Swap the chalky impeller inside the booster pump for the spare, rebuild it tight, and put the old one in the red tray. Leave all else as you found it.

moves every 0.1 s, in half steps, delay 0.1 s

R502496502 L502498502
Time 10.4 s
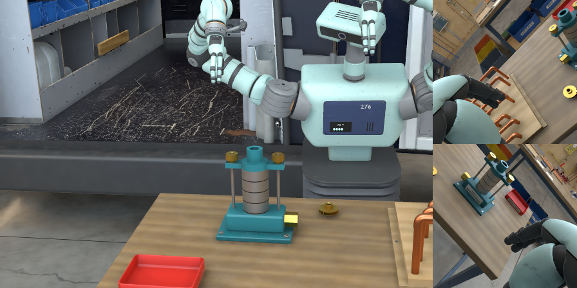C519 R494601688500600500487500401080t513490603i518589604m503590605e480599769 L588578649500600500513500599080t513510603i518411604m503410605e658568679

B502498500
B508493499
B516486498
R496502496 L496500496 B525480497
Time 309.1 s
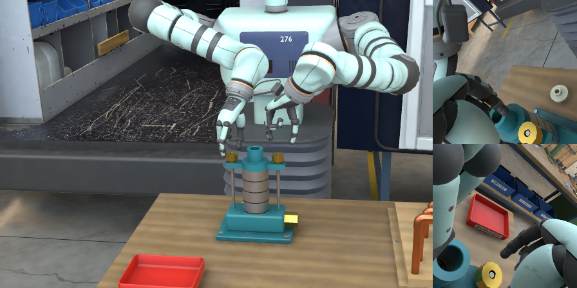C519 R500619587500600500438500422029t512510604i513568606m505536559e453550639 L528612581500600500580500440026t514487605i513434605m506463558e598587609

R523450556500474500500 L536484498500468500500m500500503
R529470575500470500500 L534492497500466500500
R534490586500468500500m500500501 L532492497500466500500
R534510588502468500500 L531494495500466500500
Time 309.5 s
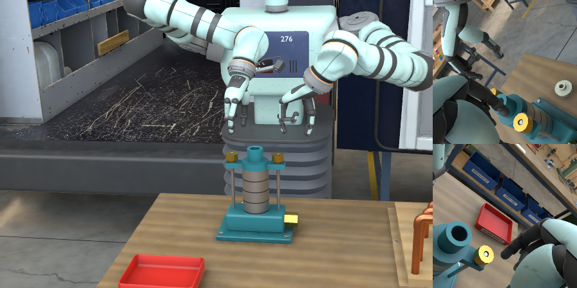C519 R506611602500600499456499410029t512510604i512568606m505536562e449541644 L537609579500600499593500463025t513487605i513435605m506463562e612586612

R530526581502468500500 L531494495500468500500
R520552560502468500500 L533494495500468500500
R509572535502472500500 L533492495500466500500
R502566518500482500500 L531494495502466500500
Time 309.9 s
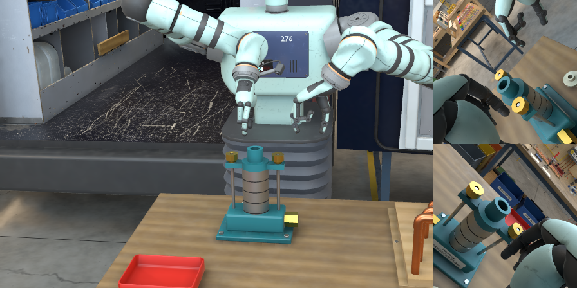C519 R510619614500600500476500403029t512510604i512568606m505536562e448544643 L543608578500600499599500485025t513487605i513435605m506463562e619586614

R499548510 L531494495500468500500
R499524506 L532492497500468498500
L534492497500466498500
R500498502 L532492497500466500500
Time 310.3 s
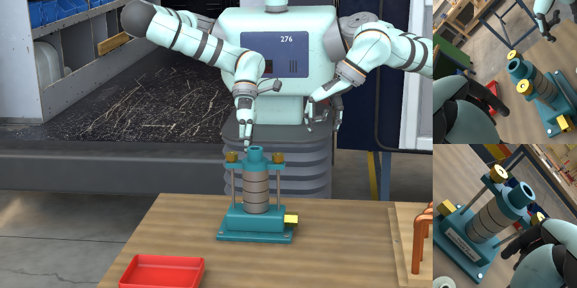C519 R510629616500600500481500402029t512510604i512568606m505536562e448552640 L550607577500600500599500511025t513487605i513435605m506463562e628584618

L532492497500468500500
L532494497500468500500
L531494495500466500500
L531492495500466500500
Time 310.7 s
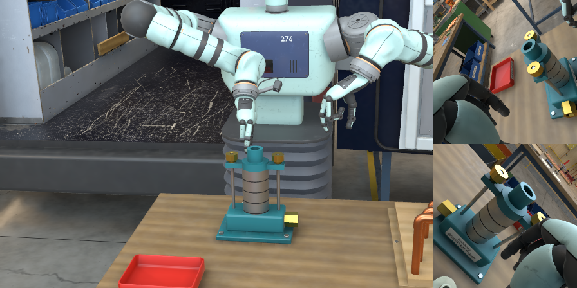C519 R510629616500600500481500402029t512510604i512568606m505536562e447553640 L559606575500600500592500540025t513487605i513435605m506463562e638581624

L530492497500466500500
L530492497500468500500
L528494497500472500500
L516494500500482500500
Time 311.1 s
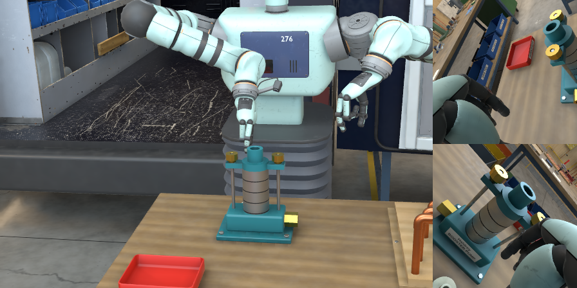C519 R511629616500600500481500402029t512510604i512568606m505536562e447553640 L565605574500600500581500559025t513487605i513435605m506463562e642578627

hold
hold
hold
hold
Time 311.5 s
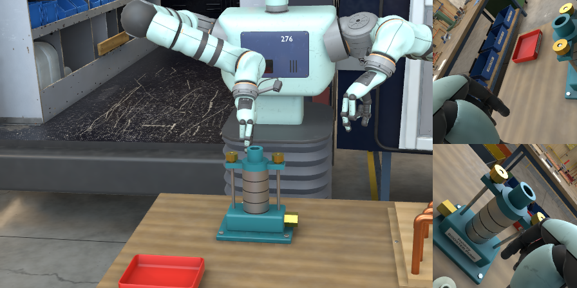C519 R510629615500600500481500402029t512510604i512568606m505536562e447553640 L567605574500600500578500563025t513487605i513435605m506463562e644577628

hold
L498496504
hold
L498498504
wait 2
L498498502
R498506502e496514498 L498506502e496512496
R498524502502500498500e497528494 L498522502500500498500e499524494
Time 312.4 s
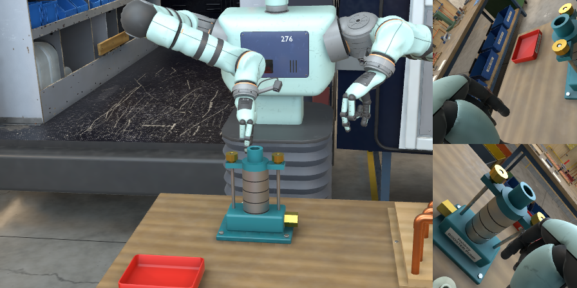C519 R510629616500600500481500402029t512510604i512568606m505536562e448553640 L566605574500600500578500563025t513487605i513435605m506463562e644577628

R498538502e501538490 L498538502e501532492
R498548500e503544486 L498548500e503540492
R498548500e504546484 L498548500e505542492
R500544502e504542484 L500544502e505540494
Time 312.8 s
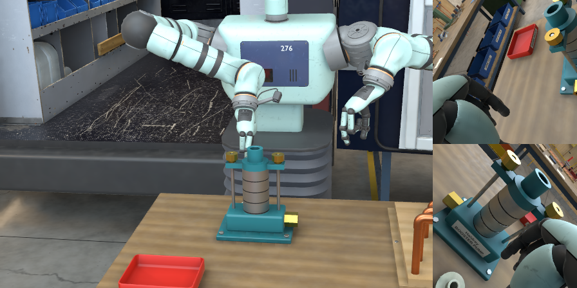C519 R510638615501600501481501402029t512510604i512568606m505536562e447561638 L566614574501600501578499563025t513487605i513435605m506463562e644584627

R499536506e503536486 L500536504500500500500e503536492
R499534506e503534486 L500534504e503536492
R500534504e503534486 L498532504e503536492
R500528502e505528488 L498526504e503532492
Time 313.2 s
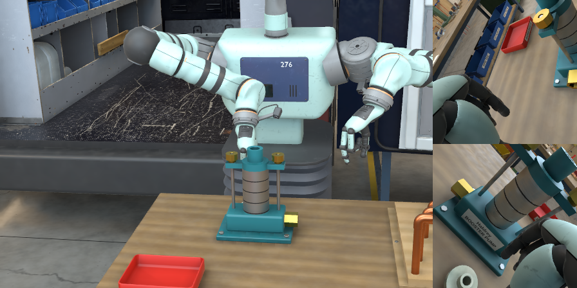C519 R510647615501600501481501402029t512510604i512568606m505536562e448569634 L567624573501600501578499563025t513487605i513435605m506463562e646593626

R498520502e505518490 L500518504e503528492
R498506504 L499506506e503518494
R500496504498500500500 L499494506498500500500e500504498
hold
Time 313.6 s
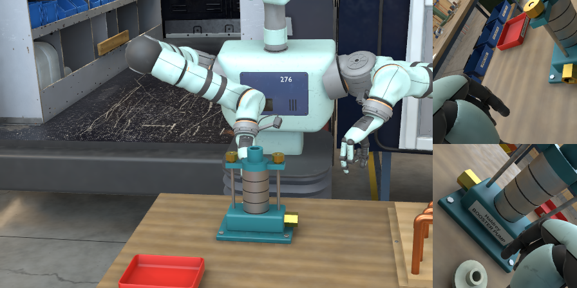C519 R510652615501600501481501402029t512510604i512568606m505536562e449573632 L567629573500600501578499563025t513487605i513435605m506463562e647598625

hold
L498500502
Rt500498500i500502500
R498514496t500495500i500505500
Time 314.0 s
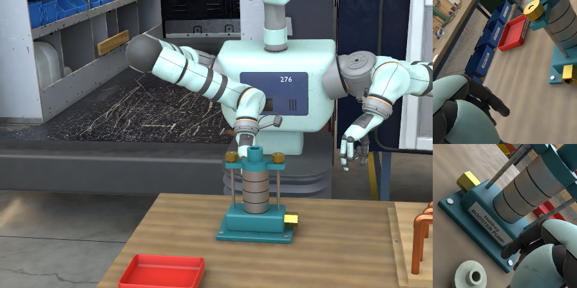C519 R511652616500600500481500402029t512510604i512568606m505536562e450572632 L567628574500600500578500563025t513487605i513435605m506463562e647597625

R499532494
R498544496
R498548498
R498544500
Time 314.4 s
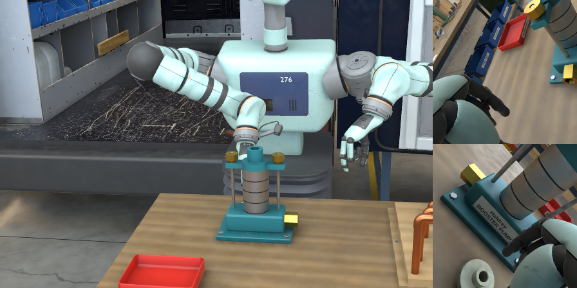C519 R511658614500600500481500402036t512506604i512573606m505536562e450578630 L566629574501600500578500563025t513487605i513435605m506463562e647598625

R500538502500500500500
R500524502
hold
hold
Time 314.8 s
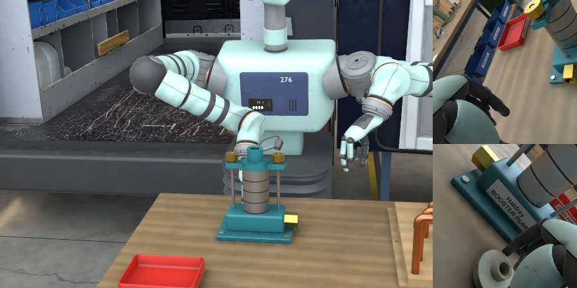C519 R511667614500600500481500402036t512506604i512573606m505536562e452585628 L566629574501600500578500563025t513487605i513435605m506463562e647598625

Rt500502500i500499500
R498498502t500508500i500494500
Rt500512500i500489500
Rt500512500i500489500
Rt500499500i500497500
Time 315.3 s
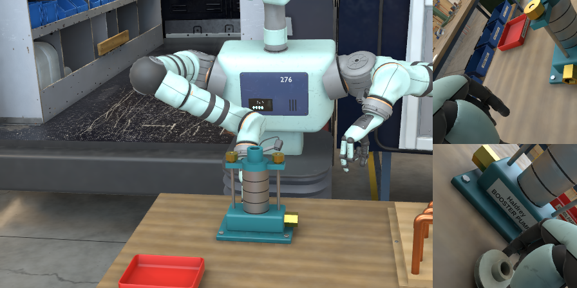C519 R511667614500600500481500402028t512511605i512568606m505536562e451585628 L566629574501600500578500563025t513487605i513435605m506463562e647598625

Rt501508499i501491499m500500499
Rt502518496i502481496m500500497
Rt503526494i503475494
Rm500500497
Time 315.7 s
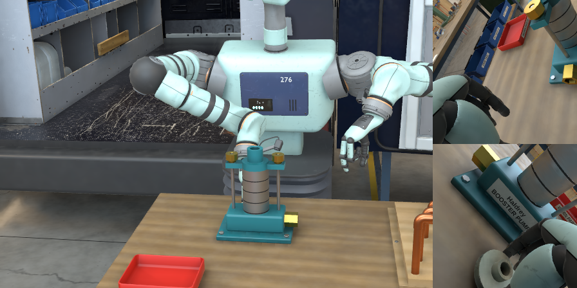C519 R511667614500600500481500402025t512513604i512566605m505536561e451585628 L566629574501600500578500563025t513487605i513435605m506463562e647598625

Rt503527493i504473493m500500497
Rt502527493
R500494502m500500497e502498498 L500494504e498504496
Ri502473492e502500496 Le498508496
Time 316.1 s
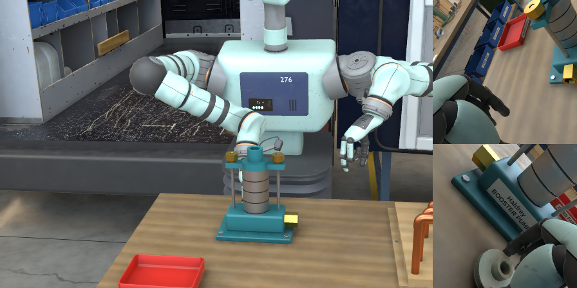C519 R511667614500600500481500402025t512514604i514565606m505536557e452585628 L566628574501600500578500563025t513487605i513435605m506463562e647598625

Re498506496 Le499516492
Rt504527493m500500498e496506496 Le497518490
Re497510494 Le497520490
R498496502 L498496502
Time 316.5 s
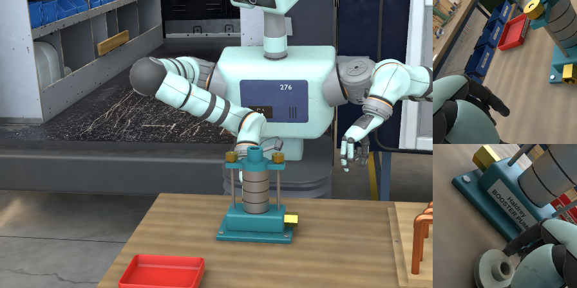C519 R511667614500600500481500402025t511514604i514565605m505536555e451586627 L567629574501600500578500563025t513487605i513435605m506463562e647601624

R500498504m500501498e498508496 L498498502e497516492
R500498504e498508498 Le499512494
hold
hold
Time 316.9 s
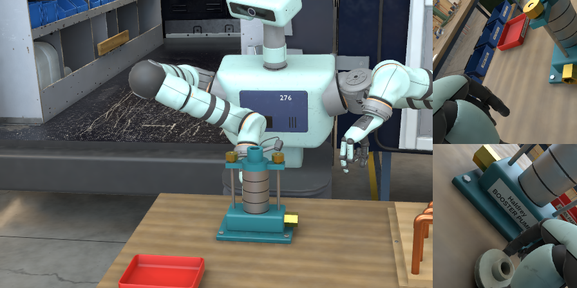C519 R511667614500600500481500402025t512513605i513565605m505537553e451587626 L566629574501600500578500563025t513487605i513435605m506463562e647603623

hold
hold
R498496502
R498482502
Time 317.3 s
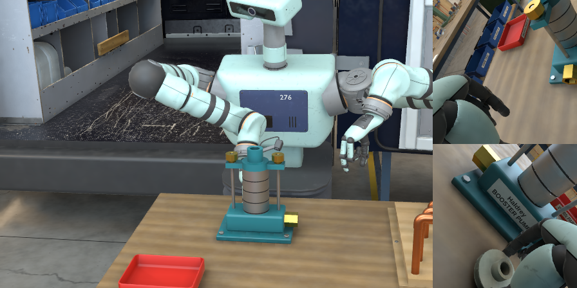C519 R511667614500600500481500402025t512513605i513565605m505537553e451587626 L566629574500600500578500563025t513487605i513435605m506463562e647603623

R498466502
R500440504t505527493
R500416504
R500402502
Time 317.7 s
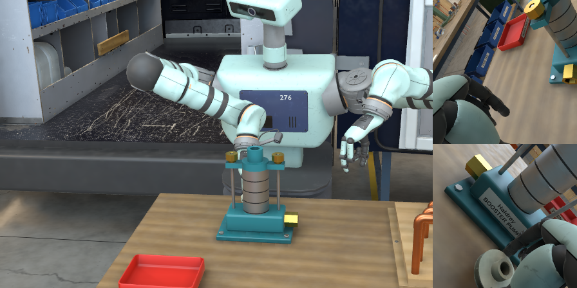C519 R511657614500600500481500402025t513514605i513565605m505537553e449577631 L566629574501600500578500563025t513487605i513435605m506463562e647603623

R498398502
R492398499500498500500
R483404492500494500500
R456430476500492500500e434506542
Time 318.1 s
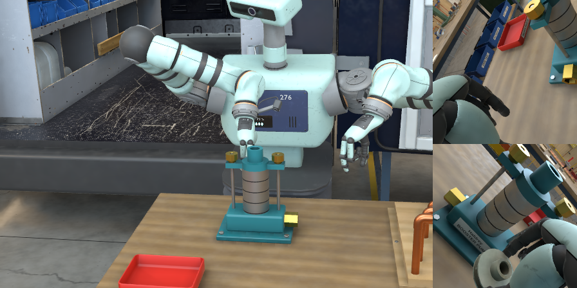C519 R510638614500600500482500402025t515513605i513565605m505537553e444567640 L567629574500600500578500563025t513487605i513435605m506463562e647603623

R427460461500492500500
R412482453500492500500t501527493i502475493
R410494451500492502500
R412498451500492502500
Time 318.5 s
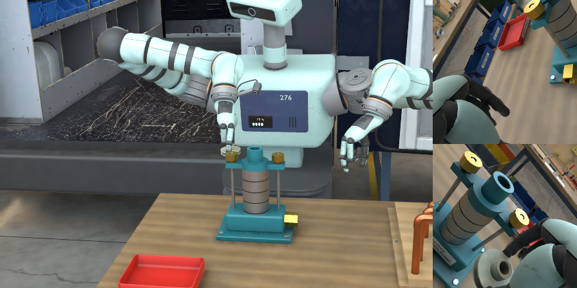C519 R496628605501600500488500401025t515513605i513565605m505537553e427571650 L566629574500600500578500563025t513487605i513435605m506463562e647603623

R414498451498492500500
R414498451498492502500
R412496451498492502500
R412498451500492500500
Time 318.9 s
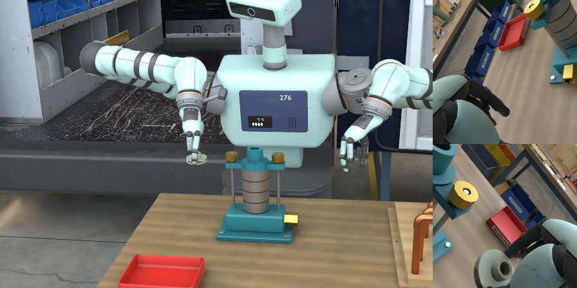C519 R474628592500600500495500400025t514513605i511564605m505537553e413582661 L566629574501600500578500563025t513487605i513435605m506463562e647603623

R415498449500492500500t500527492
R421498442498492502500
R436496433498490502500
R470496419498490502500
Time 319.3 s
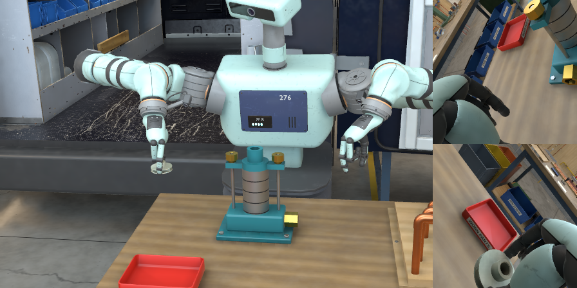C519 R458628581500600500501500400025t513514604i511565605m505537553e411586663 L566629574501600500578500563025t513487605i513435605m506463562e647603623

R501496408498492502500
R522496404500492502500
R529496404500492500500e562510418
R533496405498492500500
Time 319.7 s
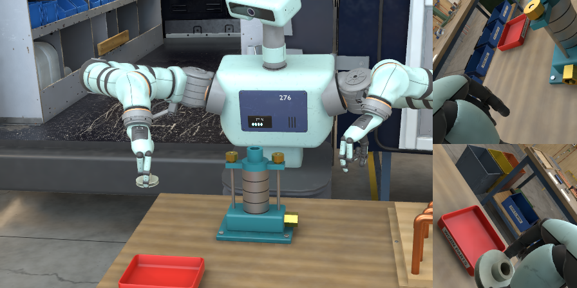C519 R455628561500600501508501400025t513514604i511565605m505537553e418590650 L566629574501600500578499563025t513487605i513435605m506463562e647603623

R533496405496492502500t500527493i504474493
R533502405496490502500
R533512411498490500500
R527544434498492500500
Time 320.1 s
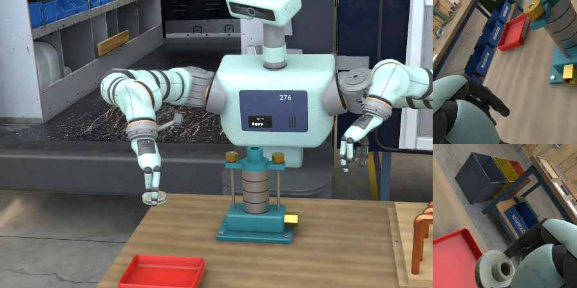C519 R461628539500600501514501401025t511514604i511565605m505537553e435594632 L566629574501600500578500563025t513487605i513435605m506463562e647603623

R518574462498494502500
R510588485498496502500
R506588501
R503572506
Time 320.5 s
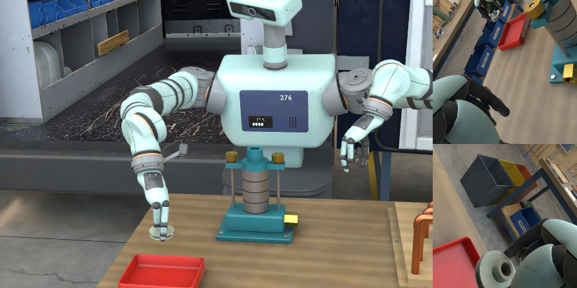C519 R464643528500600501519501402025t510514604i511565605m505537553e448604624 L567629574501600500578500563025t513487605i513435605m506463562e647603623

R504550504
R504526504
hold
hold
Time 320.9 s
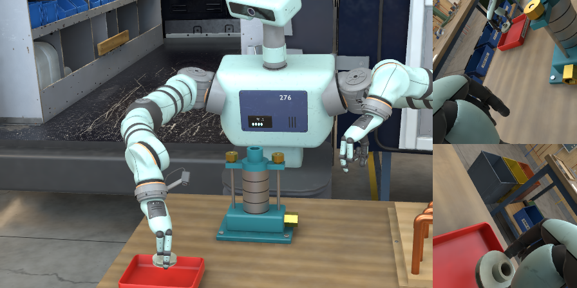C519 R464656528500600500519500402025t510514604i511565605m505537553e448610624 L566629574501600500578500563025t513487605i513435605m506463562e647603623

hold
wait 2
R501496506
hold
hold
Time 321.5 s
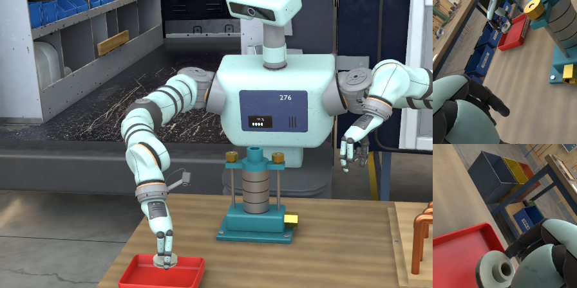C519 R465656529500600500519500402025t510514604i511565605m505537553e447610624 L566629574501600500578500563025t513487605i513435605m506463562e647603623

hold
R499510506
R499524506
R499532506
